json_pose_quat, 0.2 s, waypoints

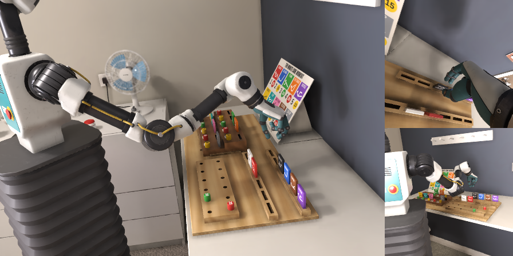R 548 -556 1058, -1 1 -100, 66 -75 -1, 20, tips 14 30 125, 23 64 126, 6 65 125, -10 41 66, -21 39 60. Base. Camera -342 -1178 1574, 60 70 -39, 72 -68 -12
{"arm": {"position": [0.548, -0.556, 1.058], "rotation": [0.006, -0.936, -0.351, 0.001], "gripper": 0.020, "thumb": [0.014, 0.030, 0.125], "index": [0.023, 0.064, 0.126], "middle": [0.006, 0.065, 0.125], "ring": [-0.010, 0.041, 0.066], "little": [-0.021, 0.039, 0.060]}, "base": [0.000, 0.000, 0.000]}

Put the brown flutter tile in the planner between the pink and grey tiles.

{"arm": {"position": [0.490, -0.646, 1.050], "rotation": [0.003, -0.916, -0.402, -0.001], "gripper": 0.019, "thumb": [0.015, 0.030, 0.124], "middle": [0.006, 0.064, 0.126]}, "base": [0.000, 0.001, 0.000]}
